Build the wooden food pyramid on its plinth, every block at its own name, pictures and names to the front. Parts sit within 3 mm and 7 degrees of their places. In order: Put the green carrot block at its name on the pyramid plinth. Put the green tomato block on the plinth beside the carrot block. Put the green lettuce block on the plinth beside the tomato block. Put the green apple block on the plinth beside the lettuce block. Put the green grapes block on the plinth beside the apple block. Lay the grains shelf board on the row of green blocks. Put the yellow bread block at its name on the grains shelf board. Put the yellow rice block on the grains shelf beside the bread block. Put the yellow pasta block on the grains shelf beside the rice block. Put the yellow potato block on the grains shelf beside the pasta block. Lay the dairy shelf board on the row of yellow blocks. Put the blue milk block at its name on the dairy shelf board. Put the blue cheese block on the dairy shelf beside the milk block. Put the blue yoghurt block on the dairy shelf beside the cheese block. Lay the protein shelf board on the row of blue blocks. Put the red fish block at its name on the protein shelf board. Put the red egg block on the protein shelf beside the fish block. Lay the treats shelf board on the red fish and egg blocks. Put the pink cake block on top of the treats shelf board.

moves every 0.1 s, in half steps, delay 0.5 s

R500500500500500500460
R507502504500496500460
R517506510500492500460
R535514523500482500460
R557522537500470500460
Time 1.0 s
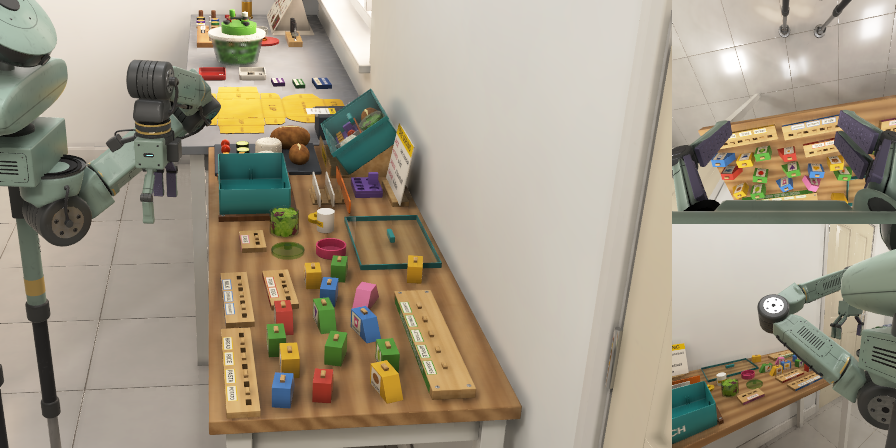C524 R422676656500600500506500600120e427650739

R576528548500462500460
R588534555500456500460
R590534559500454500461e476518544
R592534560501452498500
R593534559501452498500
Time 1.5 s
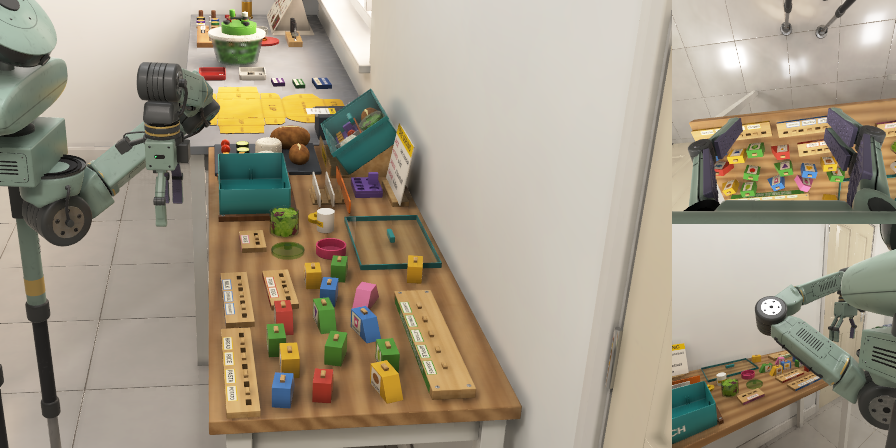C524 R427678660500600500497500600096e426652742

R594536557501452498500
R593536559501452498500
R592534560501452498500
R593534559499452497500
R596536558499452497500
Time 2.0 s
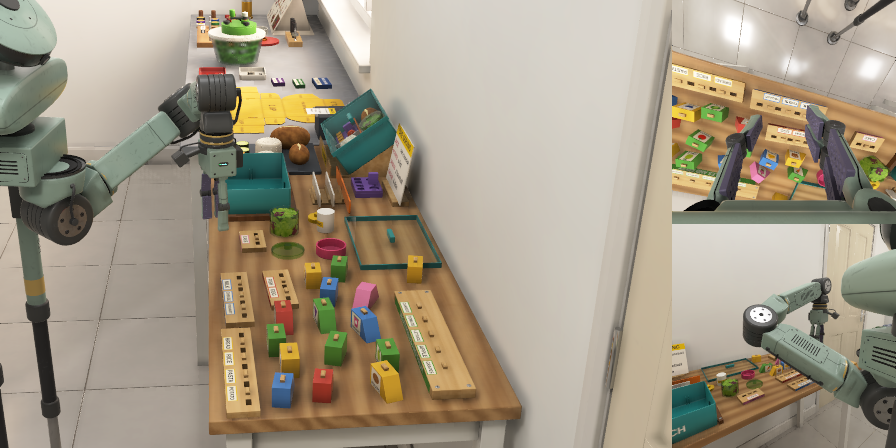C524 R450687675499600500457500590050e421657753

R595536560501452498500
R595534560501452498500
R596534558501452498500
R594536557501452498500
R586540552502456497500
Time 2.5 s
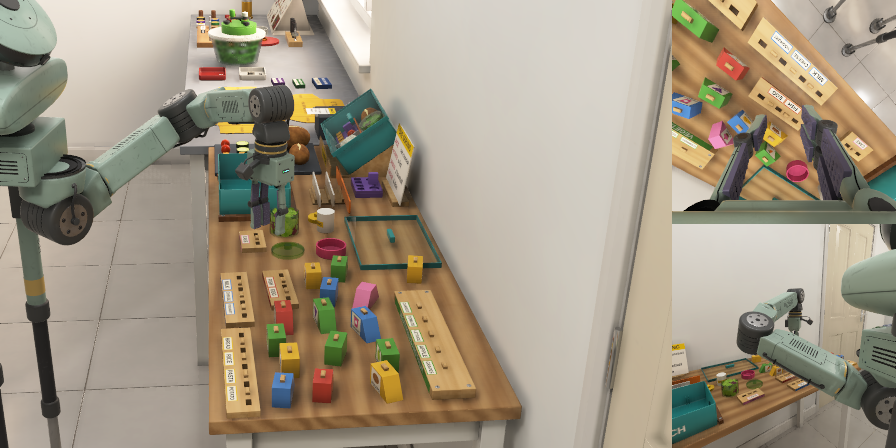C524 R474696690499600499423500563044e420662757

R577548547502462497500
R553548532501474498500
R527540514499488497500
R510524503
R503508499501498498500
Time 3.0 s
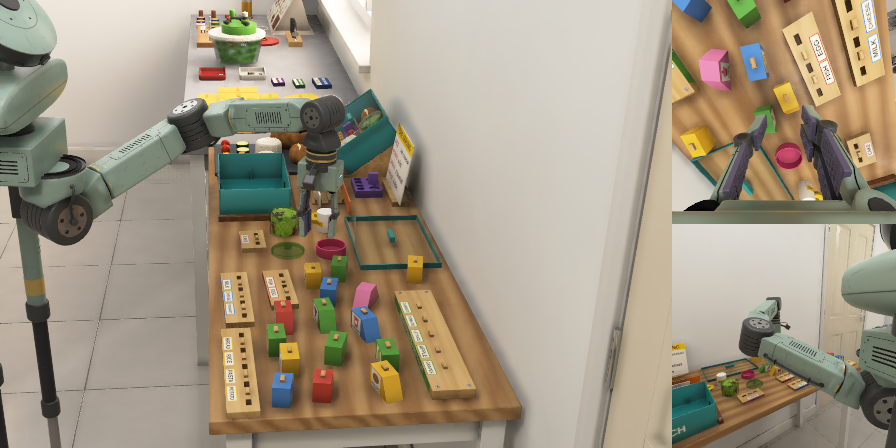C524 R498705706498600500403499525044e425666754

R501502498
hold
hold
R500506500
R501516498
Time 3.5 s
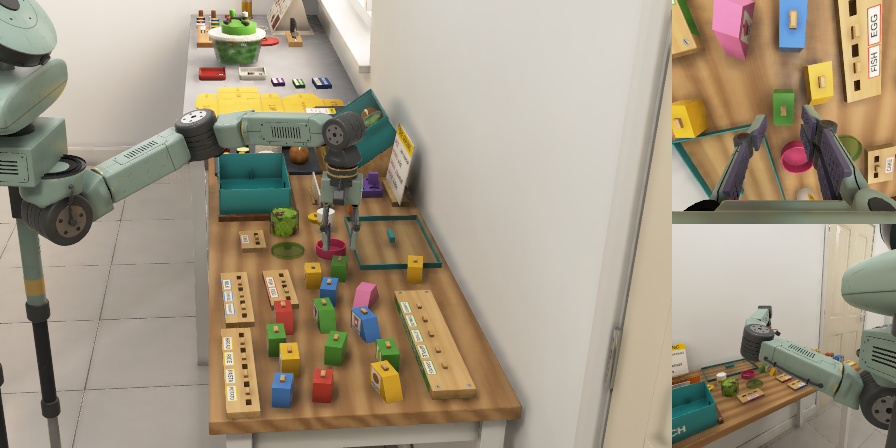C524 R507715712500600500400500509044e429671752

R501532498
R501542498
R500544500
R500538500
R500528500
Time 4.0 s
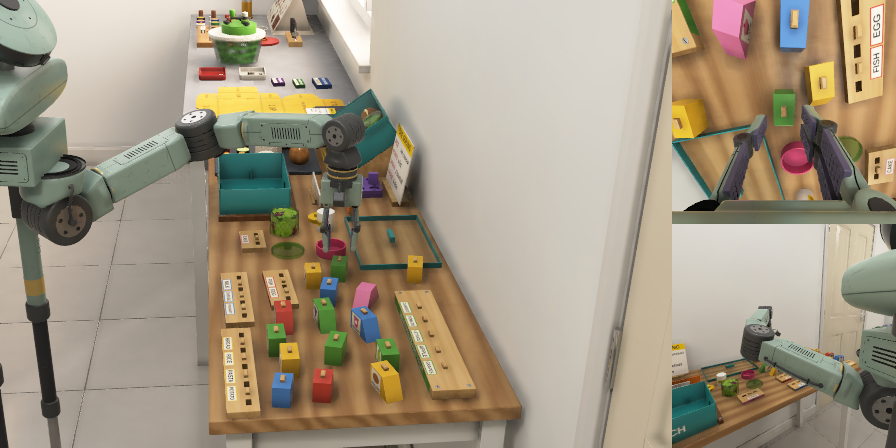C524 R508716712500600500400500509044e429671752

R500516500
R500510500
hold
hold
R500500500500500500460
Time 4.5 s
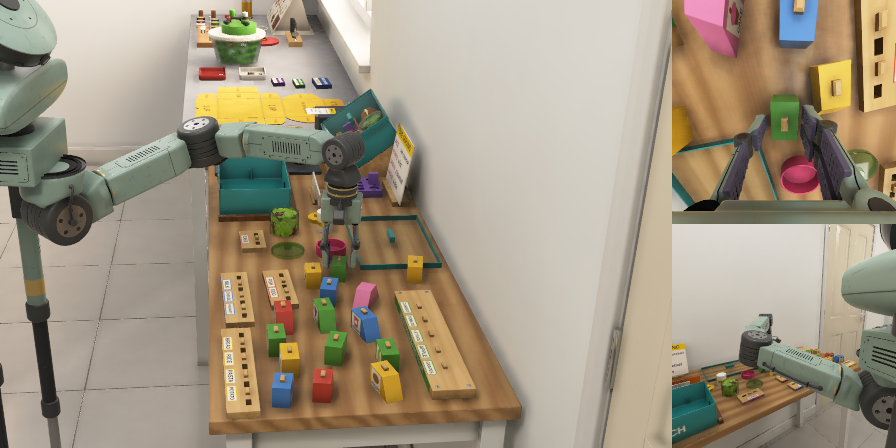C524 R508726712500600500400500509044e429676754

R500500500500500500460
R500500500500500500460
R500500500500500500463
hold
hold
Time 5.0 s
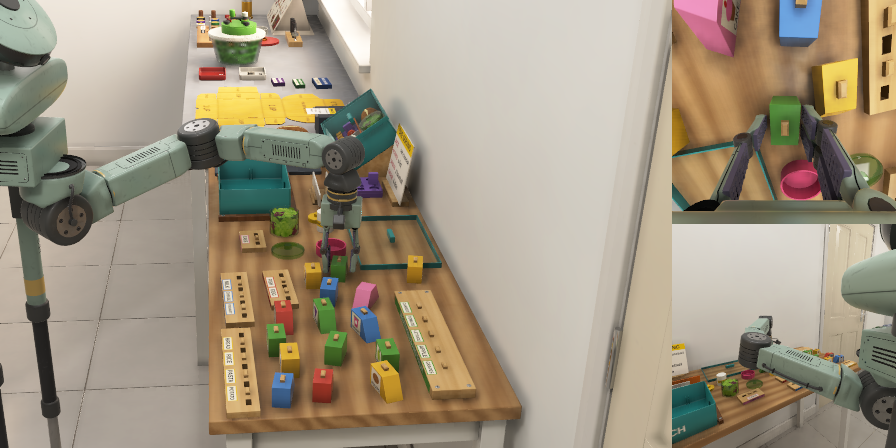C524 R508728712500600500400500509044e429677755

hold
hold
hold
hold
R500498500
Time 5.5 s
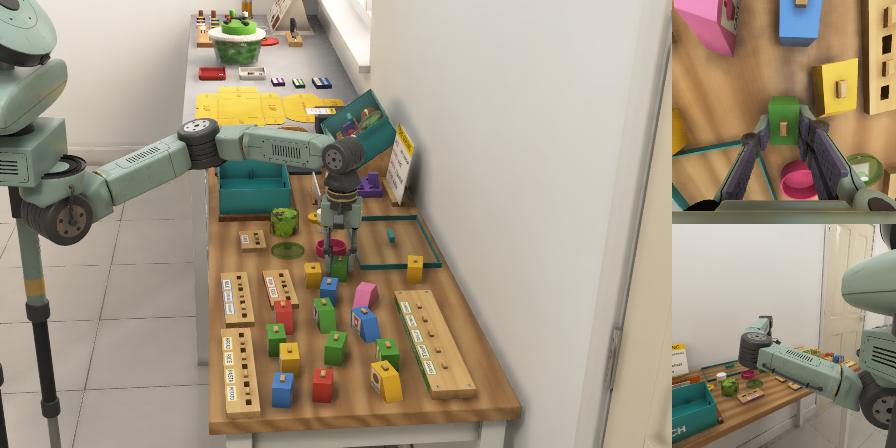C524 R508728712500600500400500509031e429677755

R500488500e497486501
R500472500e497470501
R500456500e497456501
R500446500e498452499
R500450500e498454499
R500456500e500458500
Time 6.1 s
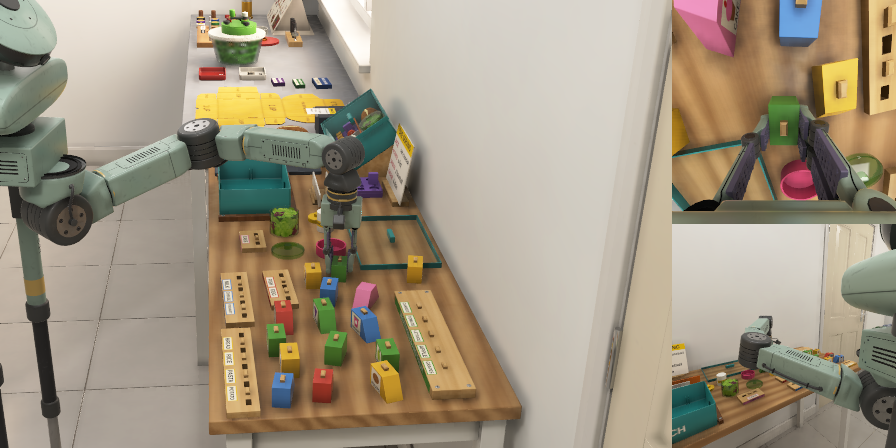C524 R508728712500600500400500509031e429677755

R500456500e499456502
R500460500e499456502
R500472500e499464502
R500488500
hold
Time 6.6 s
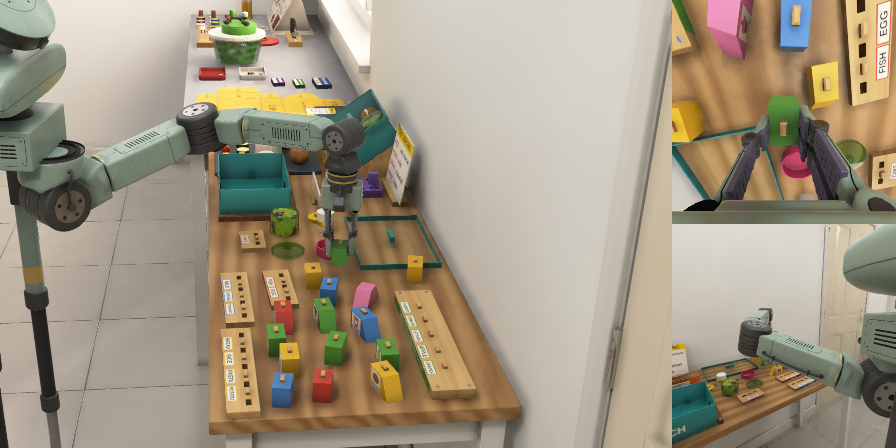C524 R508717712500600500400500509031e429667754

R500500500
hold
hold
hold
B501497502
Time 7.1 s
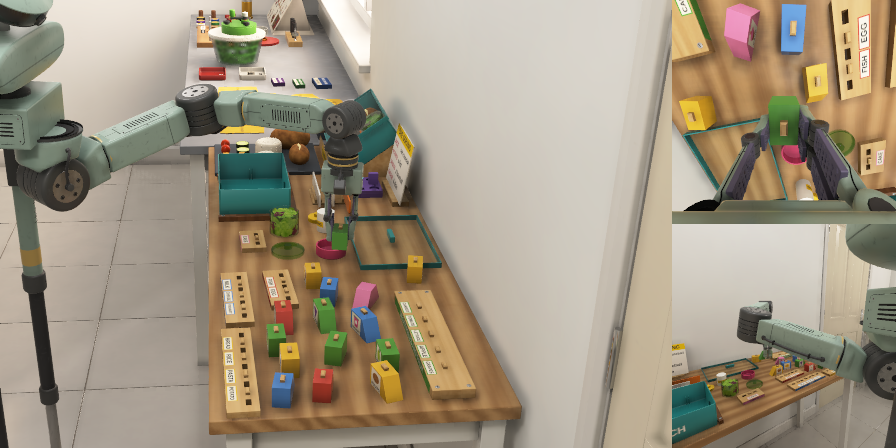C524 R508709712500600500400500509031e429657754

B503492505
B505486508
B507481511
B509477513
B510473516
B512468519
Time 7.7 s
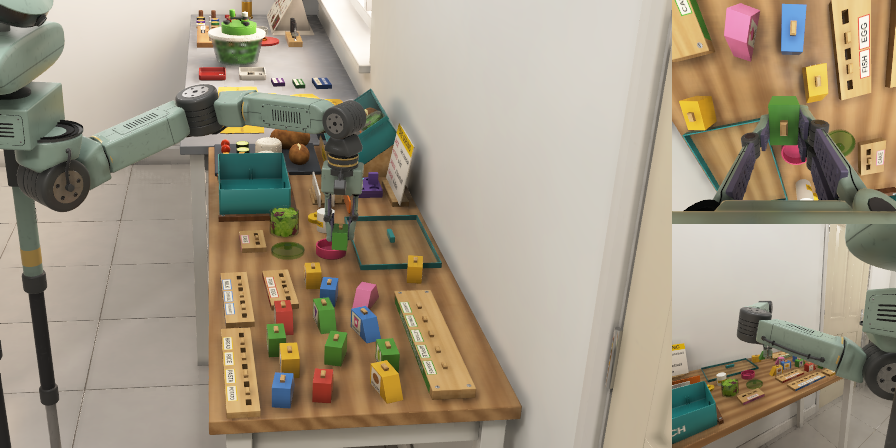C524 R508709712500600500400500508031e429657754

B513465521
B515462522
B515460524
B516459525
B517456526
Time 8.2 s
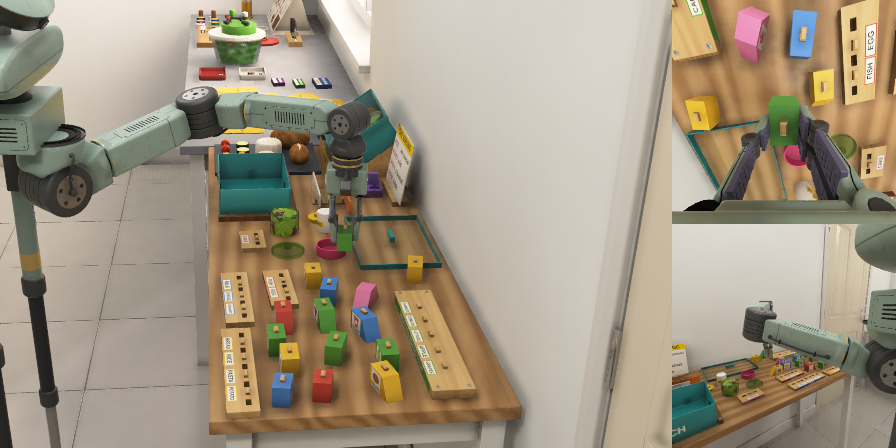C524 R510709710500600500400500504031e430657749

B517455526
B517456526
B517456527
B516458525
B516459524
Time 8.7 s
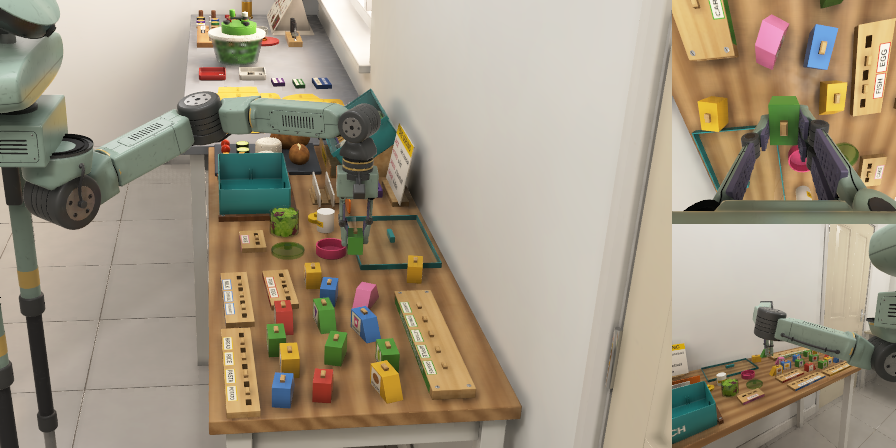C524 R516709707500600500400500496031e432657739

B515461523
B513465521
B512468519
B511472517
B509476515
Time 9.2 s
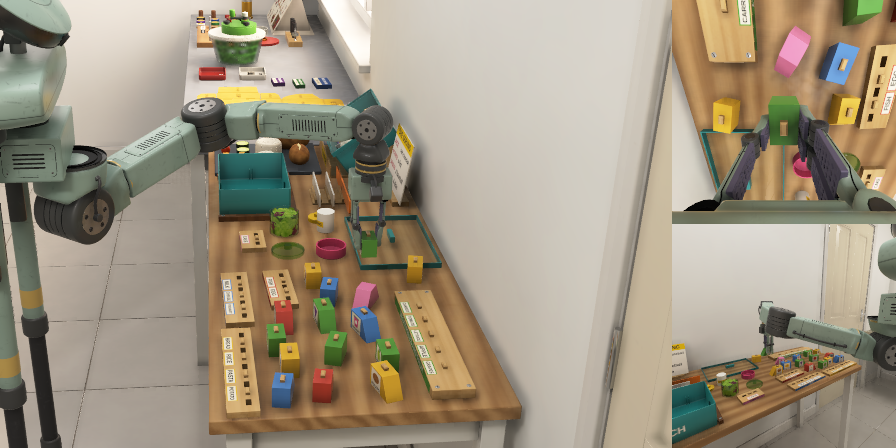C524 R522709703500600500401500486031e436657727

B507481511
B505485508
B504490506
hold
hold
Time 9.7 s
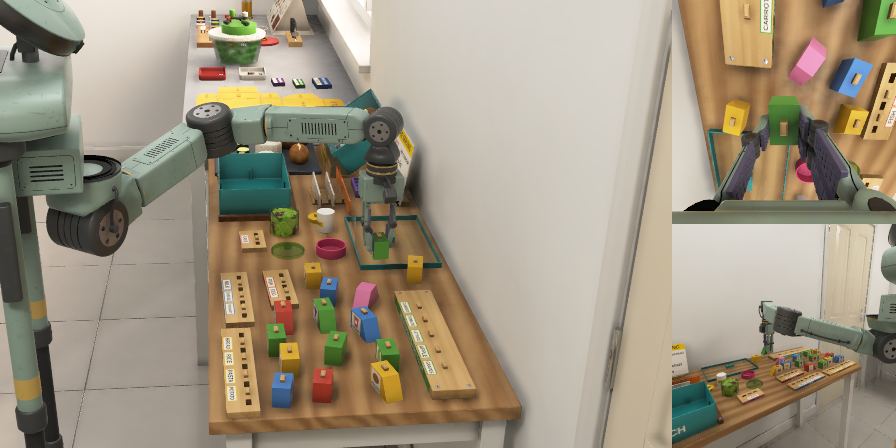C524 R528709701500600500402500479031e440657719

hold
hold
hold
R503492495
R507484488500502500500
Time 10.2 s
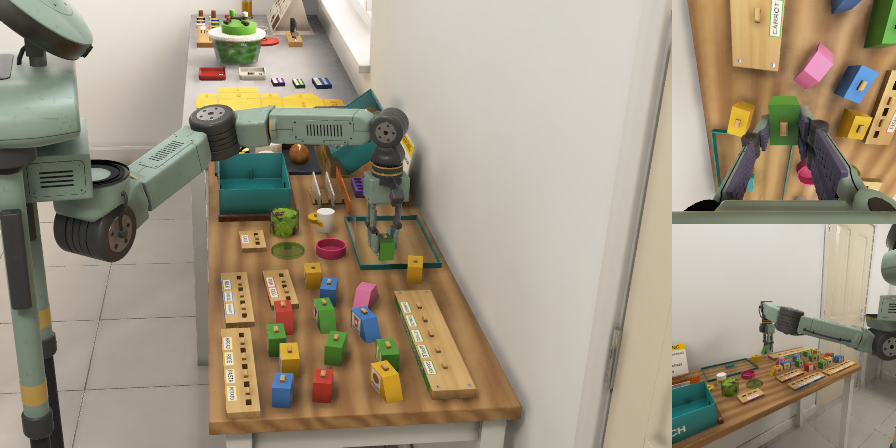C524 R530709700500600500403500476031e441657715

R520480467500504500500
R532484447500506500500
R542490427500508500500
R548496417501508498500
R550504413501508498500
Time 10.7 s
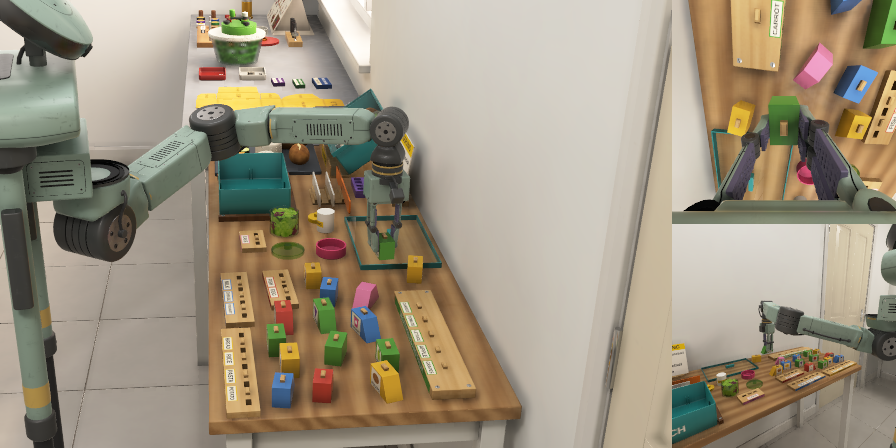C524 R530708700500600500403500476031e442657715

R548514421500508500500
R537532438498508499500
R527546455
R512542479501502498500
R502528492
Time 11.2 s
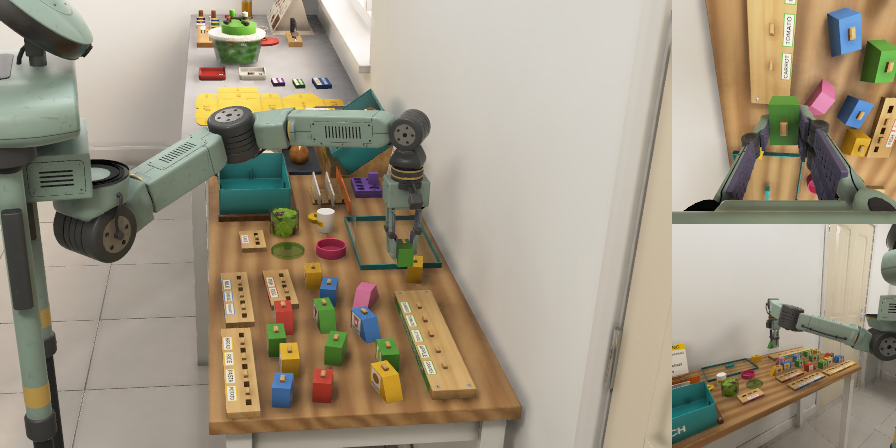C524 R540705683500600500402500482031e452656707

R501514498
hold
hold
hold
hold
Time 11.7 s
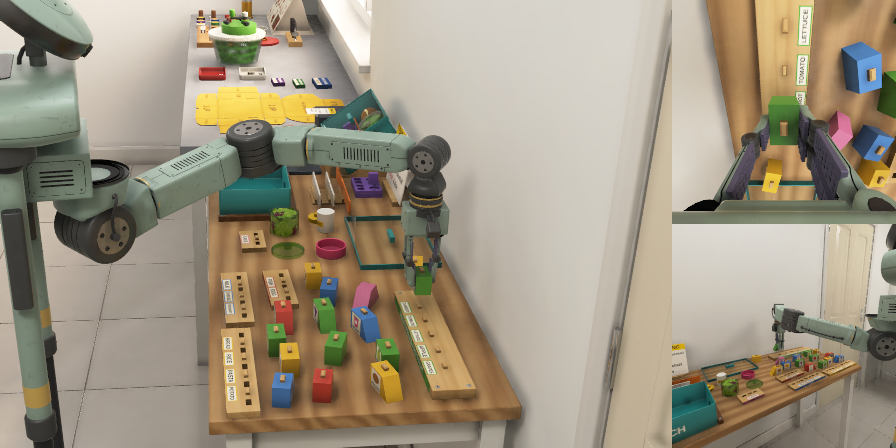C524 R547714671500600500401500487031e462660699

hold
R499498502
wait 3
R500508500
R500516500
R500526500499502502500
R500528500
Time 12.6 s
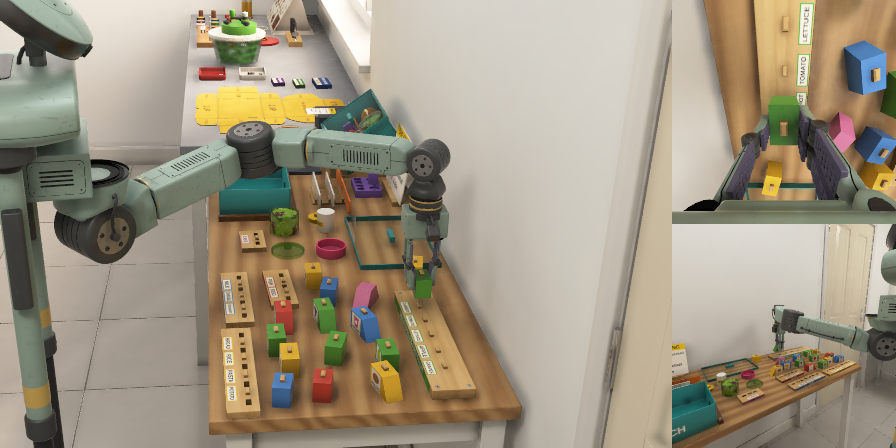C524 R547715671500600500401500487031e462661700

R498526499
R500518500
R500512500
R500512500
hold
hold
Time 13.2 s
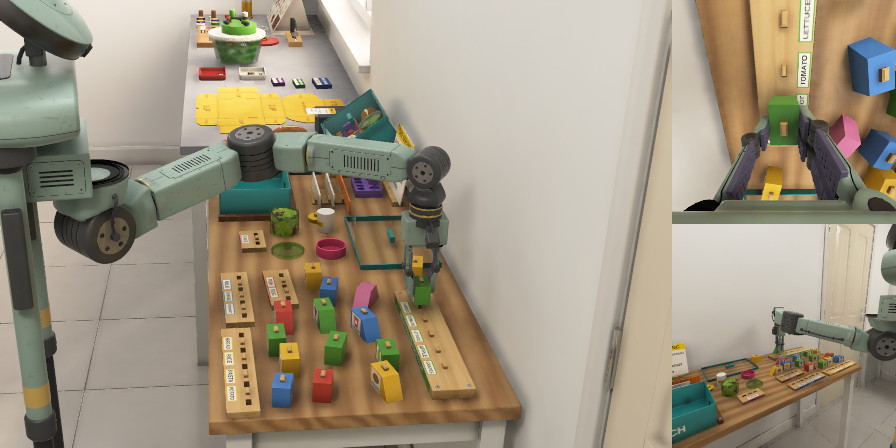C524 R547719671499600500401499488031e462663700

hold
R499502502500500500512
hold
hold
hold
